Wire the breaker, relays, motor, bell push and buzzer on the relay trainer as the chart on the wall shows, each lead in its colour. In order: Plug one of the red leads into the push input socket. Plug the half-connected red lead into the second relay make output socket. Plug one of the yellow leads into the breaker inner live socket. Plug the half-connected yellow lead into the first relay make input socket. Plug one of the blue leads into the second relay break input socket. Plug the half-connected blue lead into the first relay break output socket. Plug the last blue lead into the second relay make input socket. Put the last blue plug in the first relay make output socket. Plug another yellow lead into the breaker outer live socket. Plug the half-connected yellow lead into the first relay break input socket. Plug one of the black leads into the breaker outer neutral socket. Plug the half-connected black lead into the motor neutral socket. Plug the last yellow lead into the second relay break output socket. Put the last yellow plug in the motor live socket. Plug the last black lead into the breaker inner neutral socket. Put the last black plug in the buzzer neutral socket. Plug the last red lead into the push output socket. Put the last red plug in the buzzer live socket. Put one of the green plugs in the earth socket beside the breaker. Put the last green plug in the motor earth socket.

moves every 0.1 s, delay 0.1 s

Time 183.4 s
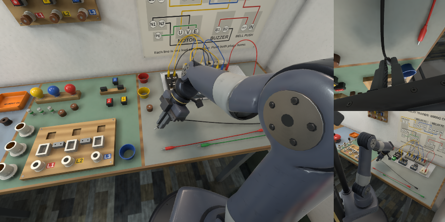C552 R491624330456586476547500412010e537530274 E520552

R491491509510483487500
R496491512511482488500
R502490518512482489500
R507487523513483489500
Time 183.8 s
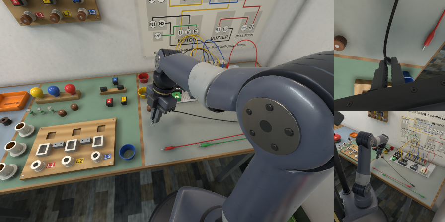C552 R487621334480596481569500428010e532530275 E520552

R512486527513483489500
R516485530514482490500
R518485532515482492500
R518485532515483493500
